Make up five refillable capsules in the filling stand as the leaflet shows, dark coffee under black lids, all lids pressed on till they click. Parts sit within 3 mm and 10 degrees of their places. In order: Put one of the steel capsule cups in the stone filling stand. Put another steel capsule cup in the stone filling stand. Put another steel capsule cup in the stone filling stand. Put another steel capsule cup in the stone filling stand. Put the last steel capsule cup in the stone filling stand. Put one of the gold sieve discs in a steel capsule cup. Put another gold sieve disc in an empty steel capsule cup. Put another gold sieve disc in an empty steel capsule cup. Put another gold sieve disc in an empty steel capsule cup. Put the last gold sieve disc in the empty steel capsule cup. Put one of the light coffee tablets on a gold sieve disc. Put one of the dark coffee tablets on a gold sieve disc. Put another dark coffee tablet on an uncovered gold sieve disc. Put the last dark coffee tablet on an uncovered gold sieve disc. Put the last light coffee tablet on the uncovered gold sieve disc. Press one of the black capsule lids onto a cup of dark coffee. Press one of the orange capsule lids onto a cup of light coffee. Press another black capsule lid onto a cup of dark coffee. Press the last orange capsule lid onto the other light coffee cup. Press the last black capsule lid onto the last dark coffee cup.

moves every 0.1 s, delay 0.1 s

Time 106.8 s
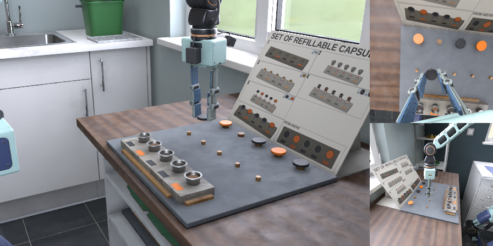C520 R509583500501600501577500436034e455461455

R450502485
R450504484
R452506485
R456507487
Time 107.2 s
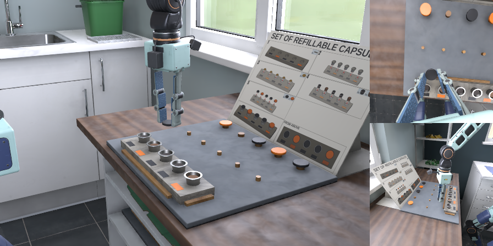C520 R487585493501600500577500436034e444451451

R468505490
R480504494
R491502497
R497501499
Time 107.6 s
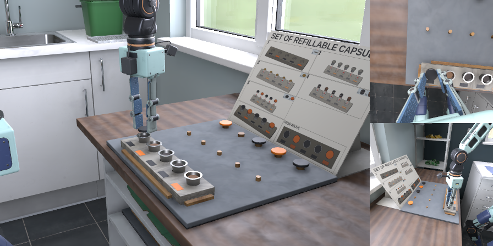C520 R474587489500600500577500436034e437447449

hold
R500500500
R500500500500501500500
R500503500
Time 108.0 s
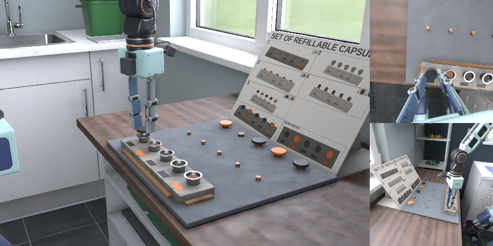C520 R474587489500600500577500436034e437447449

R500506500
R500506500
R500504500
R500506500
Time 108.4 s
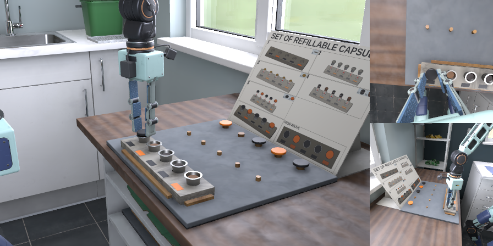C520 R474589489500600500576500435034e438448450

R500508500
R500509500
R500512500
hold
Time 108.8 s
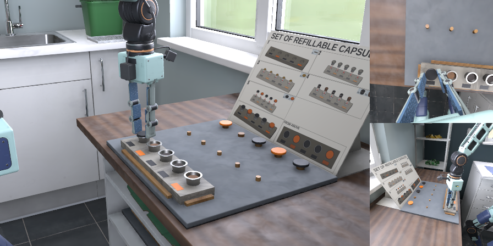C520 R474590489500600500576500435034e439448451

R500510500
R500504500
R500498500
R500493500
